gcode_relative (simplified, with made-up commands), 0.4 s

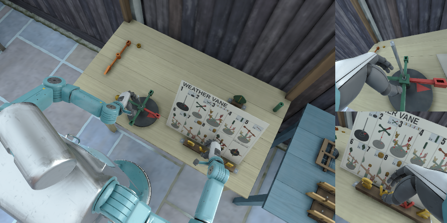R 417 -389 79, 1 38 -93, 100 -1 0, 35, tips 15 22 124, 24 72 125, 7 72 125. L 431 19 114, 22 -29 -93, -81 -58 -1, 56, tips 15 -11 124, 21 -82 126, 4 -83 125. Base. Camera 117 -372 1266, 30 19 -94, 51 -86 -1

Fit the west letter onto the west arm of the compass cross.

T1 G91 G1 X-0.2 Y0.1 Z-21.2 A0.0 B0.0 C0.0 S22.8
T1 M100 (thumb) 0.1 4.0 0.0
T1 M100 (index) 0.0 -6.1 0.0
T1 M100 (middle) 0.0 -6.0 0.0
T2 G91 G1 X0.0 Y0.0 Z0.0 A0.0 B0.0 C0.0 S56.5
